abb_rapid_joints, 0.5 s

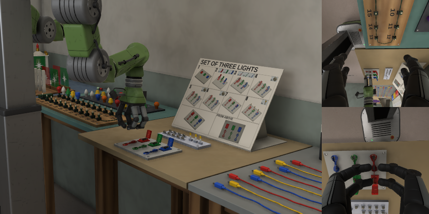R joints -25 -31 35 91 137 126 76, 299 -87 58, -11 -1 -99, 9 100 -2, 12, tips 18 -14 130, 18 13 129, -18 13 129, -18 -13 130. L joints 25 -30 77 57 133 156 -93, 401 261 201, -6 -37 -93, 99 -14 0, 126, tips 18 74 147, 18 -74 147, -18 -74 147, -18 74 147. Torso joints 839. Base. Camera -715 -1334 489, 66 72 -21, 73 -68 0
T_ROB_R: MoveAbsJ [-25.0,-30.6,34.8,91.1,137.3,126.3,76.0], vmax, fine, tool0;
T_ROB_R: g_MoveTo 11.7;
T_ROB_R: Set_thumb [18.4,-14.5,130.1];
T_ROB_R: Set_index [18.4,13.2,129.4];
T_ROB_R: Set_middle [-18.4,12.9,129.4];
T_ROB_R: Set_ring [-18.4,-13.4,129.6];
T_ROB_L: MoveAbsJ [24.9,-30.0,77.4,57.3,133.4,155.7,-92.5], vmax, fine, tool0;
T_ROB_L: g_MoveTo 126.1;
T_ROB_L: Set_thumb [18.4,74.0,146.6];
T_ROB_L: Set_index [18.4,-74.1,146.5];
T_ROB_L: Set_middle [-18.4,-74.1,146.5];
T_ROB_L: Set_ring [-18.4,74.1,146.5];
Set_torso [839.3];
Set_base [0.0,0.0,0.0];

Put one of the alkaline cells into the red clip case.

T_ROB_R: MoveAbsJ [-25.2,-12.3,31.0,76.5,131.8,119.7,78.4], vmax, fine, tool0;
T_ROB_R: g_MoveTo 13.2;
T_ROB_R: Set_thumb [18.4,-14.9,129.8];
T_ROB_R: Set_index [18.4,14.4,130.0];
T_ROB_R: Set_middle [-18.4,14.5,130.1];
T_ROB_R: Set_ring [-18.4,-14.9,130.3];
T_ROB_L: MoveAbsJ [24.9,-30.2,77.4,57.4,133.4,155.7,-92.6], vmax, fine, tool0;
Set_base [0.1,0.0,0.0];
